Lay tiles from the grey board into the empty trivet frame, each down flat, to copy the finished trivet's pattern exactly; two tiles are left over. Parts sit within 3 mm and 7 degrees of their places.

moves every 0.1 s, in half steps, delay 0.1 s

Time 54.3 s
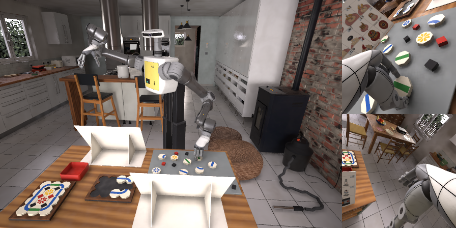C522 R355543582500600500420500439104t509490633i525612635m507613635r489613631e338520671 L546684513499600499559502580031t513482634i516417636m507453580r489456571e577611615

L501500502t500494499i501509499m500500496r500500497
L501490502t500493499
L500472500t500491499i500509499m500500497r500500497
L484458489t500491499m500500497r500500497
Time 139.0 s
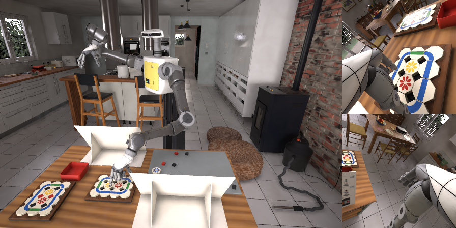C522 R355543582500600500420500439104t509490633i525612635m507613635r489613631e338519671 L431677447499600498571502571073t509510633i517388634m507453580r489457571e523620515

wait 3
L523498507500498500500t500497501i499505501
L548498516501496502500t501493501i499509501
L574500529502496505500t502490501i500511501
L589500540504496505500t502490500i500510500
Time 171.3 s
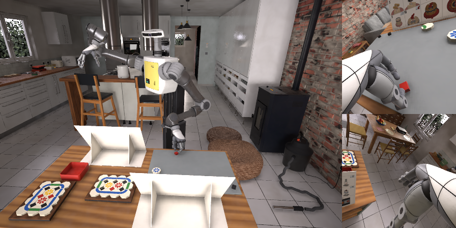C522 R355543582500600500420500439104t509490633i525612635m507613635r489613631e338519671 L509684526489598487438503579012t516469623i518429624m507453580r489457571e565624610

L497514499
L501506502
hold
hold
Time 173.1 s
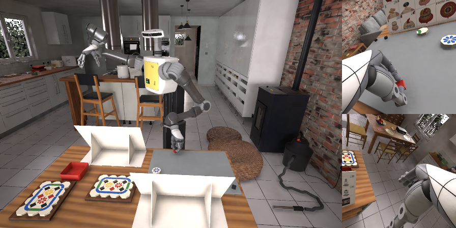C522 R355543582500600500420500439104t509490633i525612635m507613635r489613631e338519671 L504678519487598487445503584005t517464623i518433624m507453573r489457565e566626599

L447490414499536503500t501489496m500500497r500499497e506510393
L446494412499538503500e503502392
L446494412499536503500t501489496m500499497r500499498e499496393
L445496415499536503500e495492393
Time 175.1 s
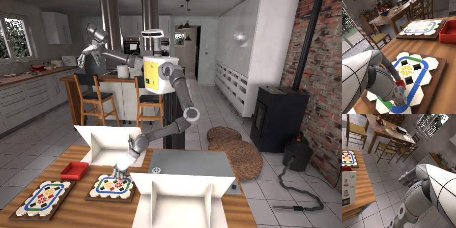C522 R355543582500600500420500439104t509490633i525612635m507613635r489613631e338519671 L426677451480597513565503576006t517464623i518433624m507451568r489453560e526609507

L479516503498508501500
hold
L500500504
hold
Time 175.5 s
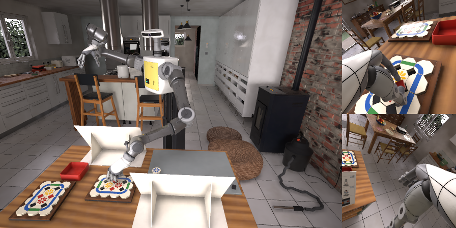C522 R355543582500600500420500439104t509490633i525612635m507613635r489613631e338519671 L422680451480597514569504572006t517464623i518433624m507451568r489453560e523610507

hold
hold
hold
L500496504
hold
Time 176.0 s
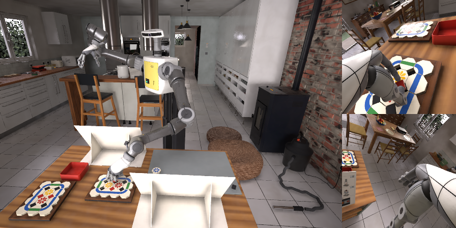C522 R355543582500600500420500439104t509490633i525612635m507613635r489613631e338519671 L422680451480597514569504572006t517464623i518433624m507451568r489453560e523610507

hold
L500498504
hold
hold
L501498502498500496500
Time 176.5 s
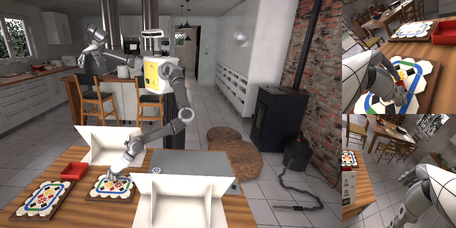C522 R355543582500600500420500439104t509490633i525612635m507613635r489613631e338519671 L421680452480597514569504572006t517464623i518433624m507451568r489453560e523610507

L501500502496498495500
L500502504496498495500
L500506504
L501508502
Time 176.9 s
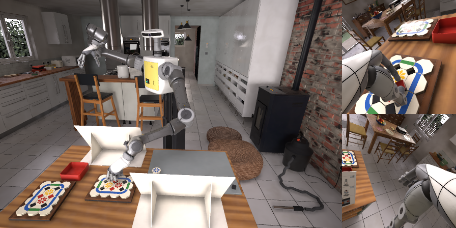C522 R355543582500600500420500439104t509490633i525612635m507613635r489613631e338519671 L422681452483598512569503573006t517464623i518433624m507451568r489453560e522611508

L501512502
L500510504
L502508504
hold
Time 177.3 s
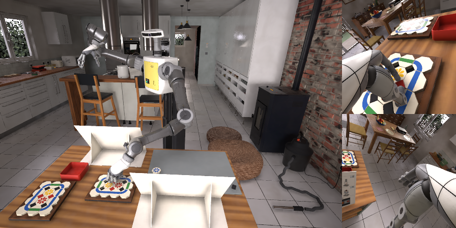C522 R355543582500600500420500439104t509490633i525612635m507613635r489613631e338519671 L422684452483598512569503573006t517464623i518433624m507451568r489453560e521612508

hold
hold
Lt501494498i501506497
Lt500501500i500501500
Li500499500
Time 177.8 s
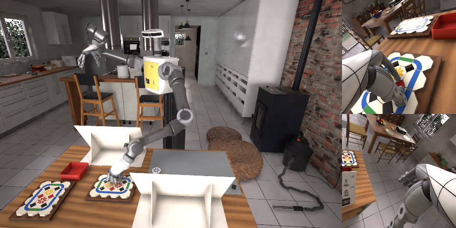C522 R355543582500600500420500439104t509490633i525612635m507613635r489613631e338519671 L422684452483598512569503573006t517464623i518433624m507451568r489453560e521612509

Lt500501500
Lt500502500i500498500m500500501r500500501
Lt499505500i499496500m500501506r500502505
Lt499504500m500502508r500503507
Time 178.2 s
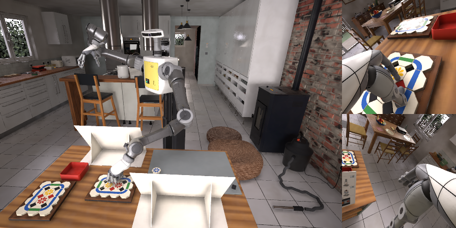C522 R355543582500600500420500439104t509490633i525612635m507613635r489613631e338519671 L422684452483598512569503573009t517467623i518431624m507452570r489454562e521612509

Lm500501508r500503507
Lm499500506r500501506
hold
L505488502500498500500m500500502
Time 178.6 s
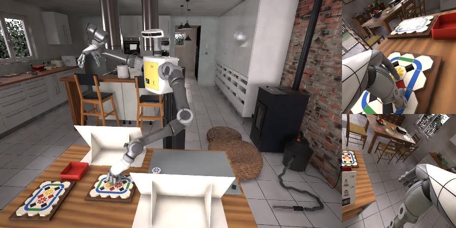C522 R355543582500600500420500439104t509490633i525612635m507613635r489613631e338519671 L422684452483598512569503573012t516469623i518428624m506453579r489456570e521612509

L519472503500494500500i500501499r500500501
L545466502500486500500m500500501
L573470503500476500500
L597480503500470500500
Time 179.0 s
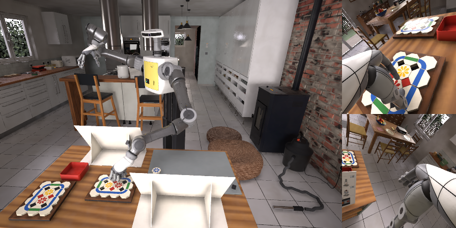C522 R355543582500600500420500439104t509490633i525612635m507613635r489613631e338519671 L431678451482598510561503579012t516469623i518429623m507453580r489456571e531612511

L609490505500466500500
L611496504500464500500e571508543
L611498504499464498500e566506545
L611500504499464498500e561506550
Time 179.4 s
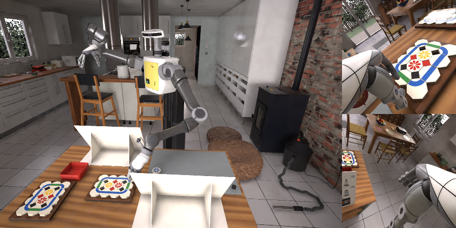C522 R355543582500600500420500439104t509490633i525612635m507613635r489613631e338519671 L454677451480598505538503592012t516469623i518429623m507453580r489456571e547613521

L611500504499462498500
L611500504500462500500
L612500506500464500500
L612500506501464497500
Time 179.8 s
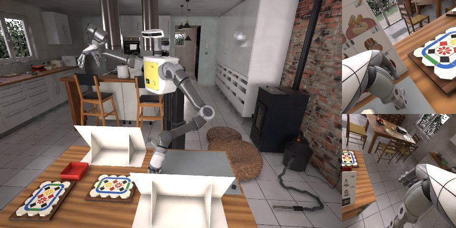C522 R355543582500600500420500439104t509490633i525612635m507613635r489613631e338519671 L478677451479598499512503599012t516469623i518429623m507453580r489456571e560614533

L610500507501464497500
L611500504499462498500e535498546
L611500504499462498500
L611500504499464498500
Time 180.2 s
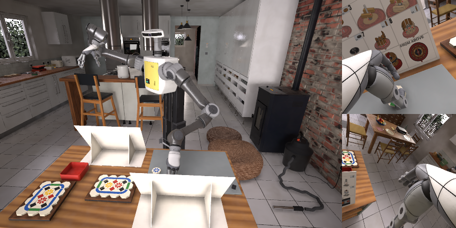C522 R355543582500600500420500439104t509490633i525612635m507613635r489613631e338519671 L501677451481598494485503599012t516469623i518429623m507453580r489456571e568614543

L613500503499464498500
L611500504499462498500
L610500502501462497500e519498529
L610500502501464497500e518494525
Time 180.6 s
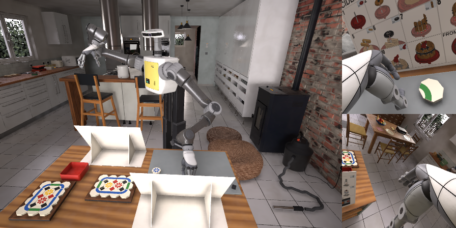C522 R355543582500600500420500439104t509490633i525612635m507613635r489613631e338519671 L525677451484598490459503591012t516469623i518429623m507453580r489456571e574613552

L612500501501464497500e514496522
L612500501499462498500e509498520
L611500499499462498500
L608498498499464498500
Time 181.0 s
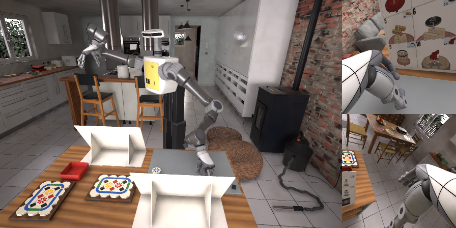C522 R355543582500600500420500439104t509490633i525612635m507613635r489613631e338519671 L549677450487598486436503577012t516469623i518429623m507453580r489456571e576612556

L608500498501464497500
L608500498501464497500e503498497
L607500495499464498500e500496489
L598502494499466498500e495498485
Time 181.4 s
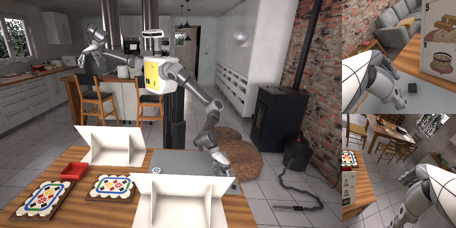C522 R355543582500600500420500439104t509490633i525612635m507613635r489613631e338520671 L572677448492598484419503558012t516469623i518429623m507453580r489456571e577612557

L583506496501470497500
L563512499501478497500
L541516499499486498500
L523514499499492498500
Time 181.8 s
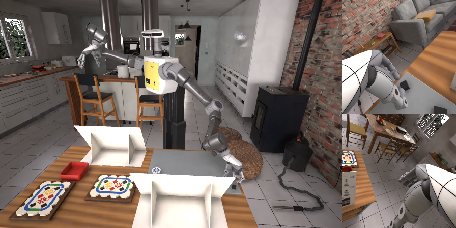C522 R355543582500600500420500439104t509490633i525612635m507613635r489613631e338519671 L586680447495598483410503544012t516469623i518429623m507453580r489456571e576612554

L510506502
hold
hold
hold
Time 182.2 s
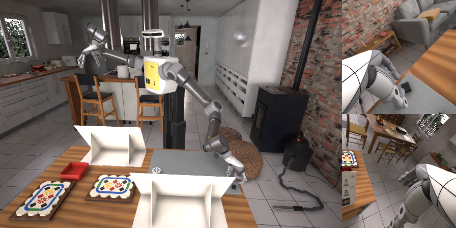C522 R355543582500600500420500439104t509490633i525612635m507613635r489613631e338519671 L587681447496598483410504542012t516469623i518429623m507453580r489456571e575613554

L496510495
L493520490
L494520492
L497514499
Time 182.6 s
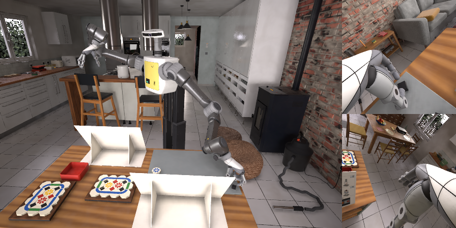C522 R355543582500600500420500439104t509490633i525612635m507613635r489613631e338519671 L587685445496598483410504542012t516469623i518429623m507453580r489456571e572614551

hold
hold
hold
L501498502
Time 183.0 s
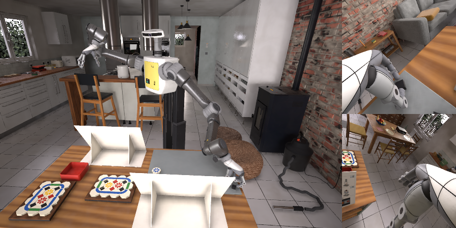C522 R355543582500600500420500439104t509490633i525612635m507613635r489613631e338519671 L586686445496598483410504542012t516469623i518429623m507453580r489456571e572615551

Lt500497499i500501500
Lt501494499i501505500
Lt501495500
Lt501496500i501505500
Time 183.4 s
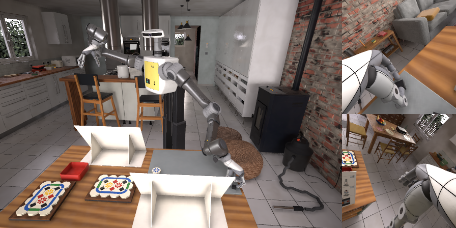C522 R355543582500600500420500439104t509490633i525612635m507613635r489613631e338519671 L586686445496598483410504542006t517465622i519433624m507453580r489456571e572615551

Lt501496500i500505500
Lt500498499i500502499
Lt501494498i501506497m500500498r500500498
Lt501491496i502509495m500500496r500500497
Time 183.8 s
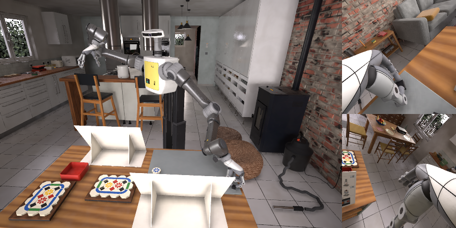C522 R355543582500600500420500439104t509490633i525612635m507613635r489613631e338519671 L586686445496598483410504542005t517464622i519433624m507453579r489456570e572615551

L499494503t501490496r500500497
L499478503t501489496i501511495m500500497r500500497
L493462503500502500500t501489497m500500497r500500497
L461454502498512501500t501489497m500500497r500500497e518482507
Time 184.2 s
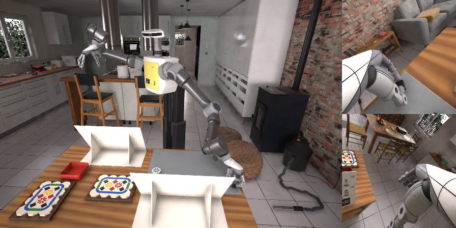C522 R355543582500600500420500439104t509490633i525612635m507613635r489613631e338519671 L586682445496598483410504543005t517464622i518433624m507453575r489456566e573614552

L428456501498522501500t501489496m500500497r500499497
L405470502501530502500t501489496m500500497r500499497
L392486503501534502500
L388494503499534503500t501489496m500499497r500499498e497504499
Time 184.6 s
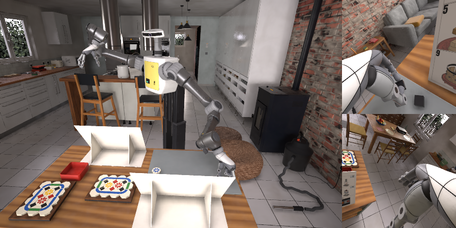C522 R355543582500600500420500439104t509490633i525612635m507613635r489613631e338519671 L567676445492598483420504560005t517464623i518433624m507453571r489455562e575612554

L387498506499534503500e495504493
L388498508499536503500e492506492
L388498508499536503500t501489496m500499499r500499499e488506488
L386498508499536503500t501489496e486506484
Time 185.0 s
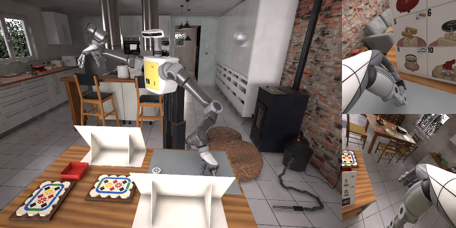C522 R355543582500600500420500439104t509490633i525612635m507613635r489613631e338519671 L542676446488598485438504578006t517464623i518433624m507452568r489454561e574613552

L386496508499536503500t501489496e484506479
L387496510499536503500t501489496e482508475
L388496508499536503500t501489496e479506472
L388498508499536503500t501489496e475506467
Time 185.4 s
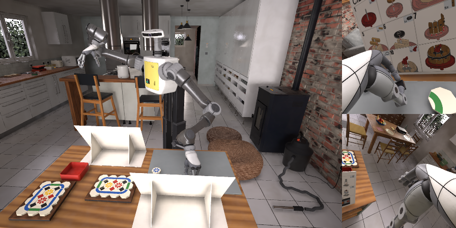C522 R355543582500600500420500439104t509490633i525612635m507613635r489613631e338519671 L518676448484598489460504592006t517464623i518433624m507451568r489453561e570615548

L386498508499536503500t501489496e471506464
L386498508501534502500t501489496e467506460
L387496506502534504500t501489496e466506456
L386496504500536504500t501489496e462504453
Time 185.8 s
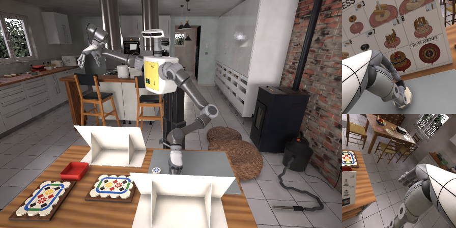C522 R355543582500600500420500439104t509490633i525612635m507613635r489613631e338519671 L493676450480598493485504599006t517464623i518433624m507451568r489453561e563616540

L388498503499536503500t501489496
L387496501501536502500t501489496
L388496499501536502500t501489496
L387496495499536503500t500489496
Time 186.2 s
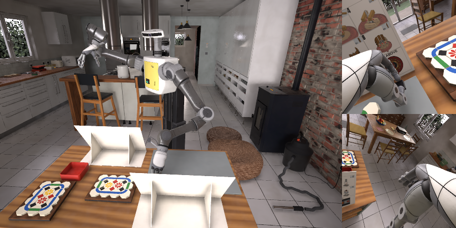C522 R355543582500600500420500439104t509490633i525612635m507613635r489613631e338519671 L469676450479598499511503599006t517464623i518433624m507451568r489453561e553617530

L386496493499534503500t500489496
L387496491502534504500t500489496e430490439
L387496486502534504500t500489496e424484437
L387494482501536502500t500489496
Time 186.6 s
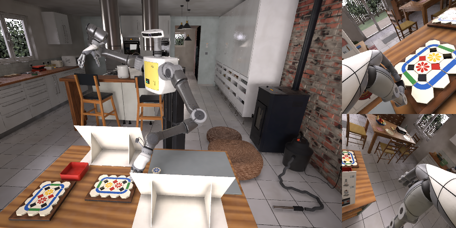C522 R355543582500600500420500439104t509490633i525612635m507613635r489613631e338519671 L444676448478597505536503593006t517464623i518433624m507451568r489453561e539615518

L388494479501536502500t500489496
L391496476499534503500t500489496
L395498474499532503500t500489496
L408502475501528502500t500489496
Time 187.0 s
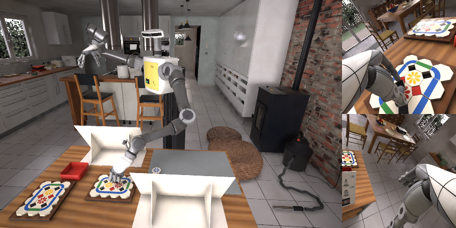C522 R355543582500600500420500439104t509490633i525612635m507613635r489613631e338519671 L421676443479597511559503581006t517464623i518433624m507451568r489453561e519611507

L424506476501524502500t500489496
L447510484499516503500t500489496
L469512489498510501500t500489496
L488508497t500489496
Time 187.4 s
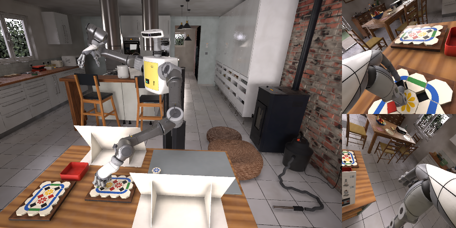C522 R355543582500600500420500439104t509490633i525612635m507613635r489613631e338519671 L408680440481597515569503572006t517464623i518433624m507451568r489453561e504607502

Lt500489496
Lt500489496
Lt500489496
L499498503t500489496
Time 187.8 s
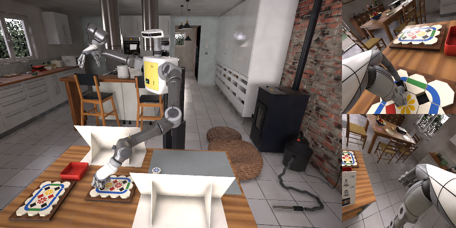C522 R355543582500600500420500439104t509490633i525612635m507613635r489613631e338519671 L408680439481597514569503572006t517464623i518433624m507451568r489453561e503607502

L499500503496502495500t500489496
L499500503494502492500t500489496
L500502504495502493500t500489496
L500504504t500489496
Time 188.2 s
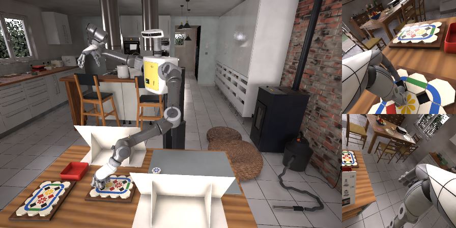C522 R355543582500600500420500439104t509490633i525612635m507613635r489613631e338519671 L408681439485598512570502571006t517464623i518433624m507451568r489453561e502607502

L500508504t500489496
L501512502t500489496
L501512502t500489496
L502506504t500489496
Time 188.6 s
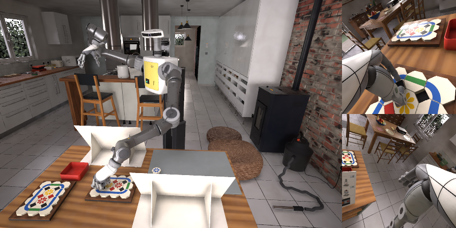C522 R355543582500600500420500439104t509490633i525612635m507613635r489613631e338519671 L407683439485598512571502571006t517464623i518433624m507451568r489453561e500608503

L502502504t500489496
Lt500489496
Lt500489496
Lt500489496
Lt500492497i502508496
Lt500497499i501503499
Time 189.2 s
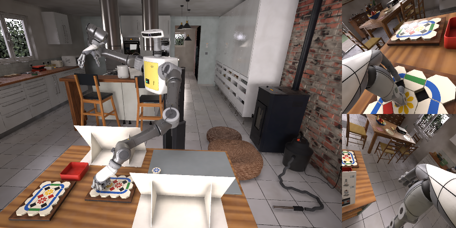C522 R355543582500600500420500439104t509490633i525612635m507613635r489613631e338519671 L408684439485598512571502571006t517464623i518433624m507451568r489453561e500609503

Lt500501500i500499500
hold
Lt500502500i499498500
Lt499504500i499497500m500501503r500501503
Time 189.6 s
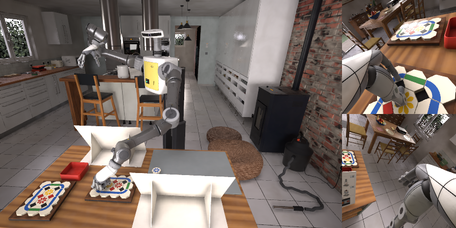C522 R355543582500600500420500439104t509490633i525612635m507613635r489613631e338519671 L408684439485598512571502571007t517465623i518433624m507451568r489453561e500609503

Lt499504500i499497500m500501506r500501506
Li500498500m500500506r500501506
Lm500500507r500501506
Lm500500506r500502505
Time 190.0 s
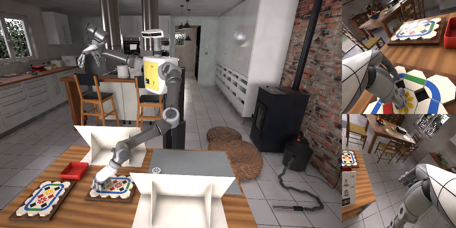C522 R355543582500600500420500439104t509490633i525612635m507613635r489613631e338519671 L408684439485598512571502571012t516469623i518429624m507452574r489455567e500609503

L502494504m500501505
L512480508500498500500m500500502
L529466516500492500500m500500501
L560466526500486500500
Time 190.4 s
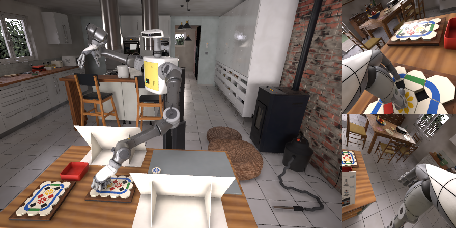C522 R355543582500600500420500439104t509490633i525612635m507613635r489613631e338519671 L409682440485598511569502572012t516469623i518429624m507453580r489457571e505609503

L585474535500480500500
L604484538500476500500
L609494535500474500500e599510537
L609500531500472500500e592508541
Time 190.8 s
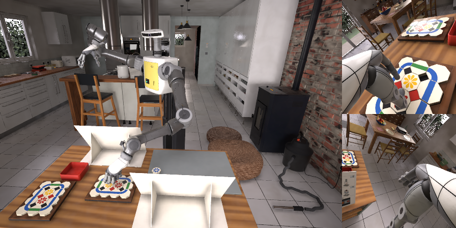C522 R355543582500600500420500439104t509490633i525612635m507613635r489613631e338519671 L428677446483598508557503582012t516469623i518429624m507453580r489457571e528611510

L611500528502472499500
L611502524502474499500
L614500520500474500500
L616500515500474500500
